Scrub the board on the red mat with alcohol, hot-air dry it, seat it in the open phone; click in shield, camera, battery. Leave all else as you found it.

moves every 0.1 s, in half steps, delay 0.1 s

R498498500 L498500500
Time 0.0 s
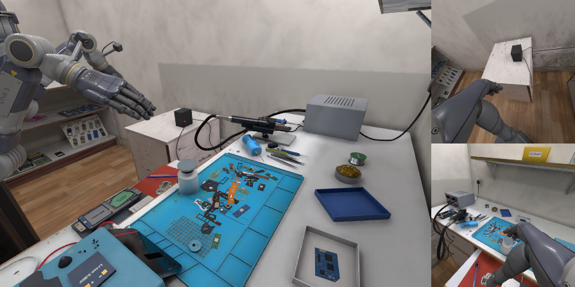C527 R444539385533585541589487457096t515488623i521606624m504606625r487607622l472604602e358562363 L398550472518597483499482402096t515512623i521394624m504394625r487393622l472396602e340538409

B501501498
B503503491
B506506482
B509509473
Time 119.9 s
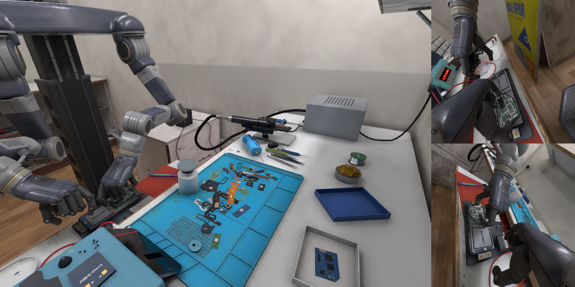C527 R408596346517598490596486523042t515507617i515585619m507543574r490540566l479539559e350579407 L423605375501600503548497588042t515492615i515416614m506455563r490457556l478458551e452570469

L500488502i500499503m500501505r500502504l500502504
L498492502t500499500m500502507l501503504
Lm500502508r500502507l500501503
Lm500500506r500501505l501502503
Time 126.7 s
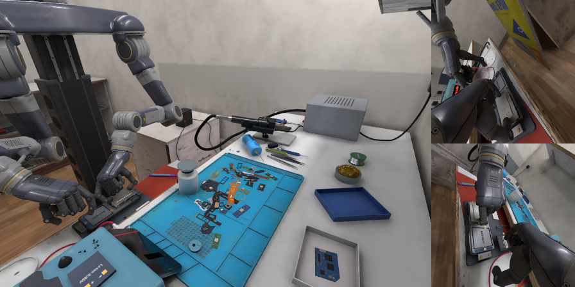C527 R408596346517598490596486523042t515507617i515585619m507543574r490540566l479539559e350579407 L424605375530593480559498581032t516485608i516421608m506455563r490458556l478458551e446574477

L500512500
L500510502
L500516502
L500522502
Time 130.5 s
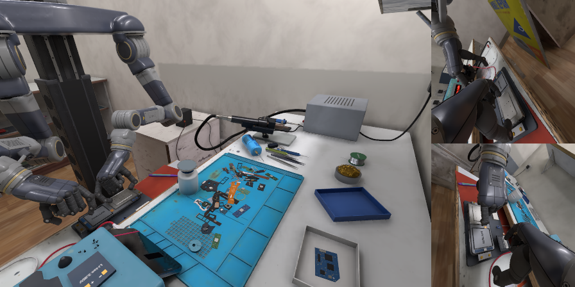C527 R408596346517598490596486523042t515507617i515585619m507543574r490540566l479539559e350579407 L424603375530593481558498581036t515487612i516417613m506456563r490459557l478459551e446574476

Lm500500506r500501505l500501504
Lm500500506l500501503
Lm500500506r500500502l500499503
Lr500500502
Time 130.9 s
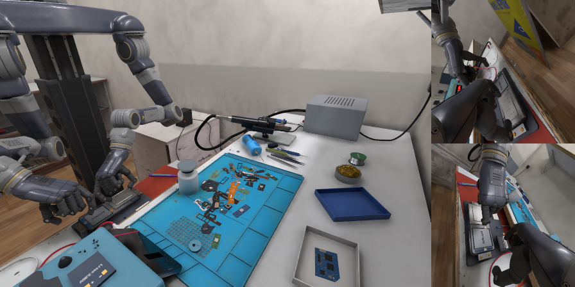C527 R408596346517598490596486523042t515507617i515585619m507543574r490540566l479539559e350579407 L424603375530593481558498581036t515488612i515418613m506456572r490460562l478461556e446574476

Rt500503496i500495492 L503494506r500500502l500500503
Rt502513489i502489489 L507476513r500500502
Ri502489491 L517454524r500500502
Rt502510493i502490496 L530434535500498500500r500500502l501500501
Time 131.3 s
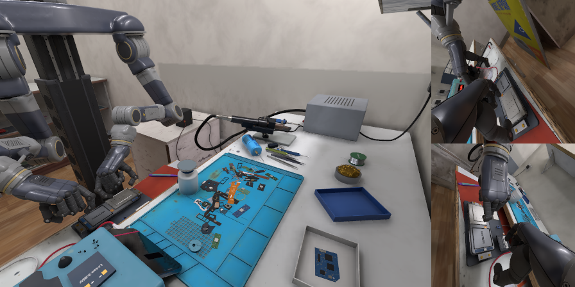C527 R408596346517598490596486523026t516518609i516575609m507543574r490540566l479539559e350579407 L426598378530593481558498581036t515488611i515418613m506456574r490460564l478461559e447574477

Rt501506498i501491499 L541424544500496502500l501500501
Rt501510500i501488500 L552426549499488506500r500500501
Ri500495500 L562434552497480508500
Ri500495500 L568438553495478509500e500500534
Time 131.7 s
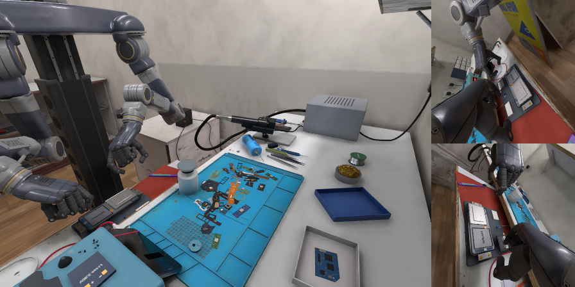C527 R408596346517598490596486523011t517528607i518564608m507543574r490540566l479539559e350579407 L437582388528594482551502586036t515488611i515418613m506456574r490460566l479461560e447573483

R502498504498496500500t500501500i500499499 L572440554495478511500e507496531
R517500510494486503500t500496498i501495498m500500499r500501499l500500499 L572440554497476510500e513492525
R532500515492474505500t500499500i500498500m499500500r500501500l500500501 L572440552497476508500e518488520
R536500516490470505500t500503500 L572440552495478509500e524486519
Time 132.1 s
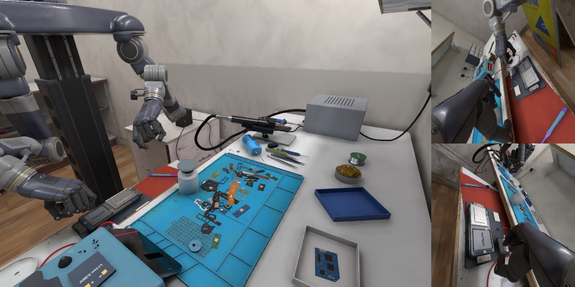C527 R413596348516598488593490537009t518528606i518561607m506543574r490541566l479539559e352579404 L455567401524595482532509594036t515488611i515418613m506456574r490460566l479461560e449572489

R538500518488470503500l500500501 L572442552495478511500e530482521
R538500518488470503500r500499500 L570442553497476510500
R536500518490470505500t500501499i500498499l500500499 L570442553497476508500
R536500518490472505500i500500499 L572444552495478509500
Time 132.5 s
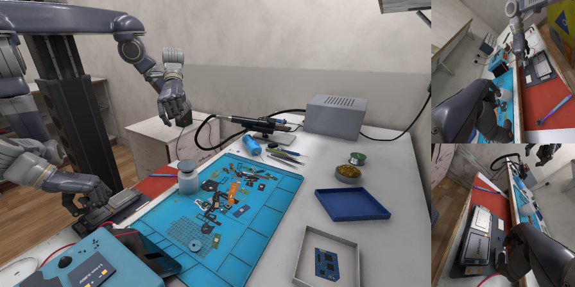C527 R421596352516597483582497557005t518532606i518560608m506543574r490540566l479539560e355580399 L471554413520596483515515598036t515488611i515418613m506456574r490460566l479461560e456568494

R536502516489472505500t500501500 L572448554495478509500
R536502518489470505500i500501500 L571458561495476509500
R536500518490470503500 L570468567493474507500
R536502514490470503500 L570480571490472505500
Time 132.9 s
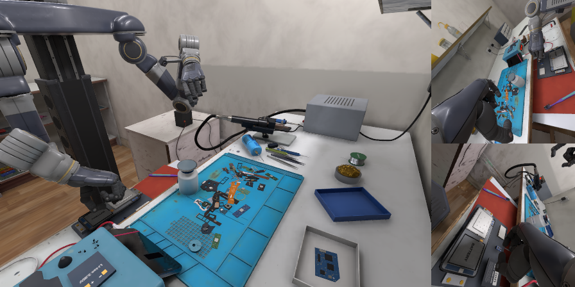C527 R429597355516596479569504572005t517532607i518561607m506543574r490540566l479539559e360580393 L485546425517597481497520598036t515488611i515418613m506456574r490460566l479461560e460564499

R532506513490474503500 L571488575490470505500e479502532
R521516506494484503500 L569494577490470505500
R512524499 L569496577490470505500
R504516498 L569498577490470505500
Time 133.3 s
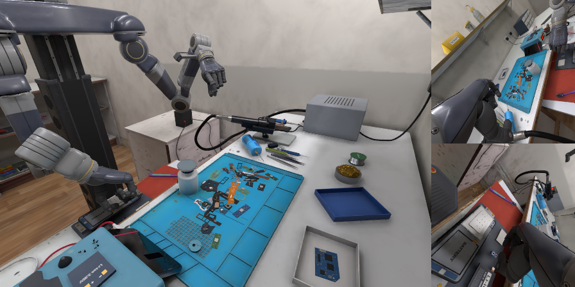C527 R434600356517596477559509580005t517533607i518561607m506543574r490540566l479539559e363580391 L501545442518596477474527593036t515488611i515418613m506456574r490460566l479461560e455565505

L571496577492470503500
L571496577492470503500
L571498577490468505500
L571502575490470505500e500492520
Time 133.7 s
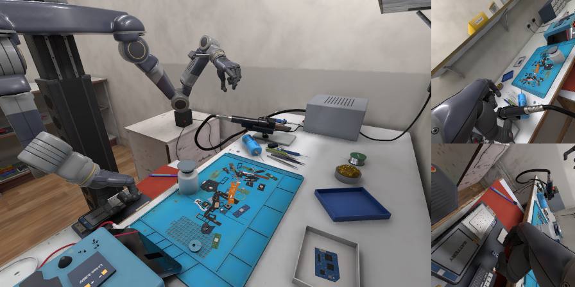C527 R434601356517596477559509580005t517533607i518561607m506543574r490540566l479539559e362580391 L519545461519595474450532580036t515488611i515418613m506456574r490460566l479461560e453565509

L572504573490470503500e500492518
L574510566492472499500e499496510
L573518562495474494500
L577526560497474492500
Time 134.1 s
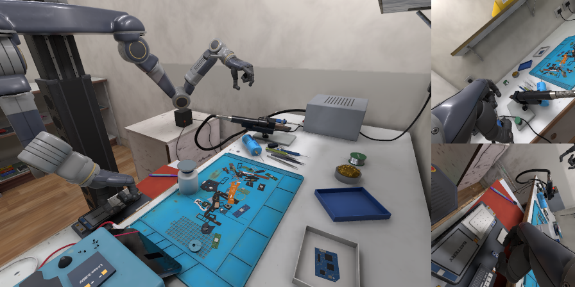C527 R434601356517596477559509580005t517533607i518561607m506543574r490540566l479539559e362580391 L534547474525593473436536568036t515488611i515418613m506456574r490460566l479461560e453563511

L579530556495474492500
L578532554495474492500
L578532554497474492500
L578536548497476492500
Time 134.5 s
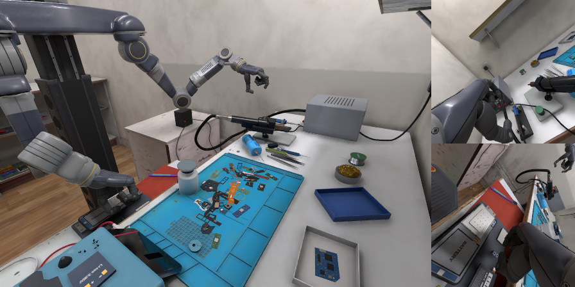C527 R434601356517596477559509580005t517533607i518561607m506543574r490540566l479539559e362580391 L555555489535591476425542551036t515488611i515418613m506456574r490460566l479461560e455563511

L579540544495478492500
L581546537495480490500e518490496
L576548532497482490500
L561540524497486492500
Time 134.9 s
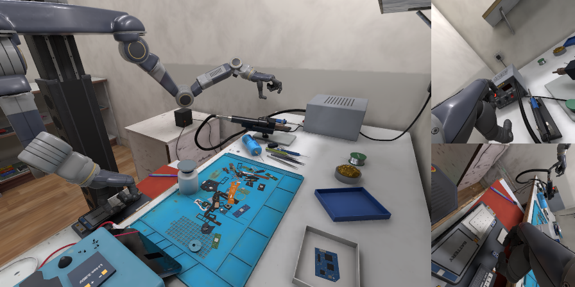C527 R434601356517596477559509580005t517533607i518561607m506543574r490540566l479539559e362580391 L573566498543588478421548538036t515488611i515418613m506456574r490460566l479461560e459560510

L544528515499490494500
R498500498 L521514506
hold
L498496498500500498500
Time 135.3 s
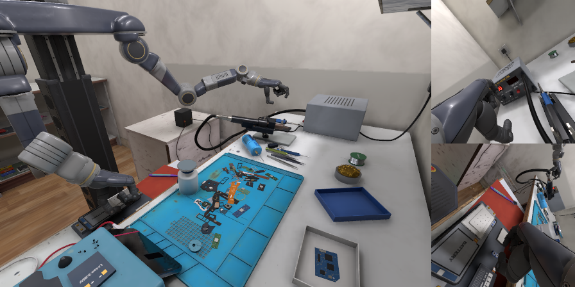C527 R434601356517596477559509580005t517533607i518561607m506543574r490540566l479539559e362580391 L577569499545587480421549536036t515488611i515418613m506456574r490460566l479461560e462559509

hold
hold
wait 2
L496496498
R498500498
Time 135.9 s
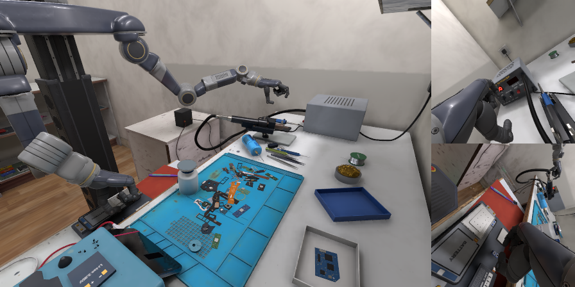C527 R434601356517596477559509580005t517533607i518561607m506543574r490540566l479539559e362580391 L577569499545587479421550536036t515488611i515418613m506456574r490460566l479461560e462559509

L496496498
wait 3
Lt506498502i500496501m500500502
Lt531483503i501480504m499499518r500501508l500500501
Lt550461494i504462500m497467547r498488538l499499519
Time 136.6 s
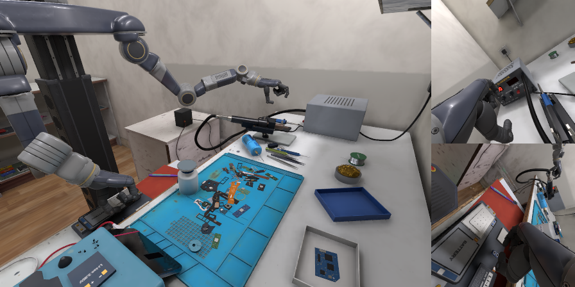C527 R434601356517596477559509580005t517533607i518561607m506543574r490540566l479539559e363580391 L577569499545587479421550536036t518487613i515416613m506456575r490460566l479461560e461559509

Lt550441478i509449487m497414541r494443553l491476541
Lt524433465i508460483m499395509r492400525l480432534
Lt493442465i508480487m501421481r495411499l480419507
Lt484465479i505492492m501475486r498450481l488448492
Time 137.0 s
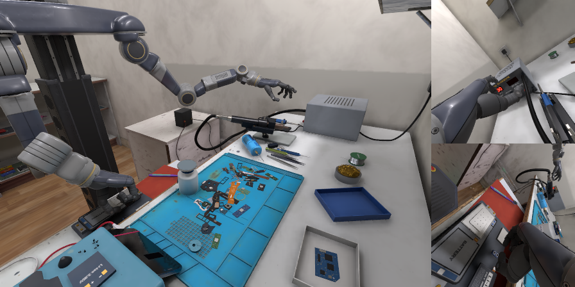C527 R434601356517596477559509580005t517533607i518561607m506543574r490540566l479539559e363580391 L577569499545587479421550536040t572413583i524360601m504356611r483372612l461402603e461559509

Lt487485492i503498498m501498498r500484487l498482489
Lt495502505i502505506m500527516r500506504l501500499
Lt491511514i502520517m500580510r503557519l504525511
Lt483518517i502525519m501603471r507598493l513566502
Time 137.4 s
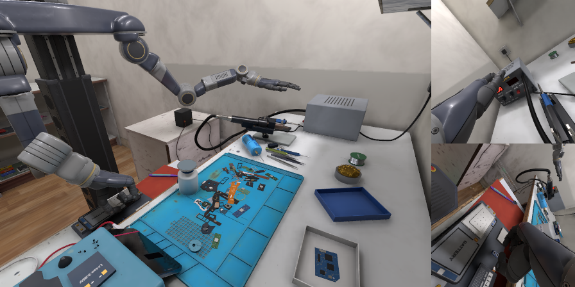C527 R434601356517596477559509580005t517533607i518561607m506543574r490540566l479539559e363580391 L577569499545587479421550536013t557402581i528365606m504384624r483374613l460389595e461559509

Lt477519513i502519512m501577445r507590453l518575470
Lt482514508i501511506r506547439l512550452
Lt490506502i500509504l507515461
Lt497502500m500500493
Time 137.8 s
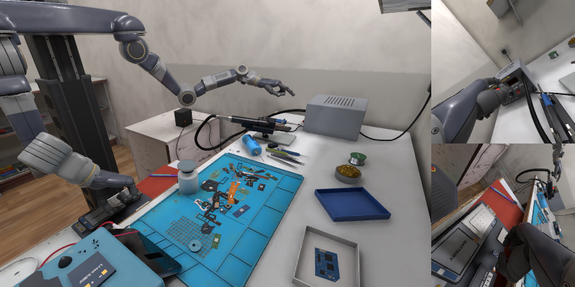C527 R434601356517596477559509580005t517533607i518561607m506543574r490540566l479539559e363580391 L577569499545587479421550536000t534421595i529386620m505460570r491463562l477463559e461559509

Lt499501499m500499494r500500496l501500495
R500508498
R501524494
R503530492
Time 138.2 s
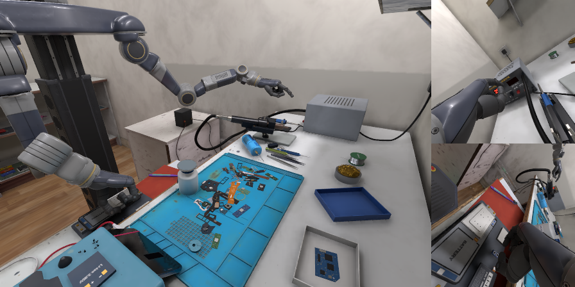C527 R435603356517596477559509580005t517533607i518561607m506543574r490540566l479539559e362580391 L577569499545587479421550536000t533422594i529390621m505459564r491463559l478463555e461559509

R501524492
R499518494
R500516496
R500510498
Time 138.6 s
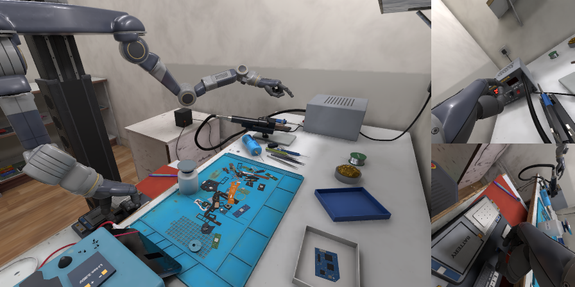C527 R435608354517596477559509580005t517533607i518561607m506543574r490540566l479539559e362580391 L577569499545587479421550536000t533422594i529390621m505459564r491463558l478463554e461559509

hold
hold
hold
Rt500505500i500496501
hold
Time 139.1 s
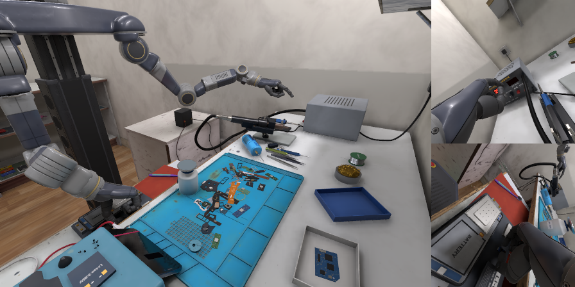C527 R436609354517596477559509580002t517535607i518560608m506543574r490540566l479539559e362580391 L577569499545587479421550536000t533422594i529390621m505459564r491463558l478463554e461559509

Ri500495500
Ri501494500
Rt500497499i500499499
Rt501499498i501497498r500501499
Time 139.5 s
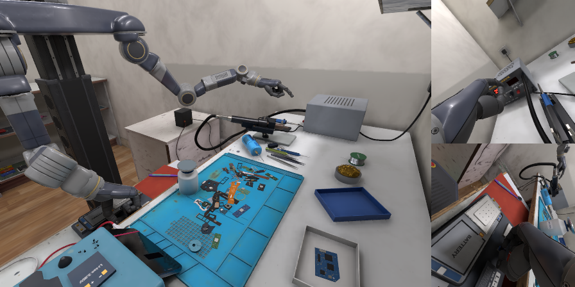C527 R436609354517596477559509580000t517536607i519557609m506543574r490540566l479539559e362580391 L577569499545587479421550536000t533422594i529390621m505459564r491463558l478463554e461559509

Rt501503497i501496497m500500497r500500497l500500498
Rt500506498i501493497l501500497
Rt500506498m501500497r500500497
Rm501500497r500500497l501501497
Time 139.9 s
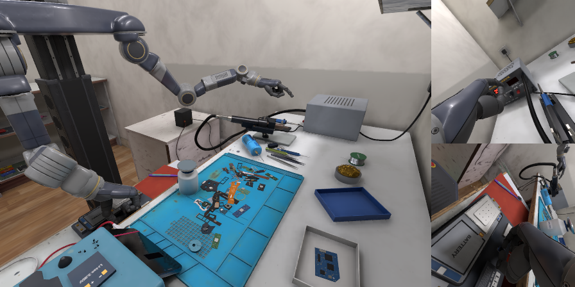C527 R436609354517596477559509580000t518536606i519555608m506543571r490540563l479539556e362580391 L577569499545587479421550536000t533422594i529390621m505459564r491463558l478463554e461559509

Rm500500497r500500497
Rm500500497r500500497l500500498
Rm500500497r500500497l500500498
hold
Rm500500497r500501498l500501498
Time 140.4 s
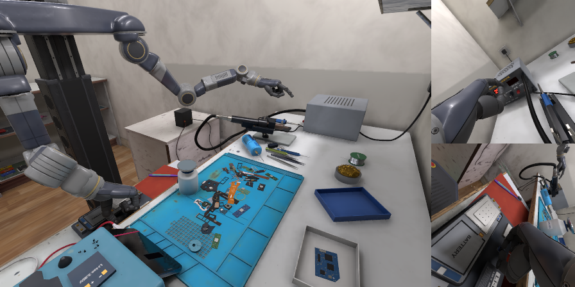C527 R436608354517596477559509580000t518536606i519555608m507543566r491540558l479540553e362580391 L577569499545587479421550536000t533422594i529390621m505459564r491463558l478463554e461559509

hold
R498498498
R498492498m500501498r499501499l500501499
R500488500
R498484500
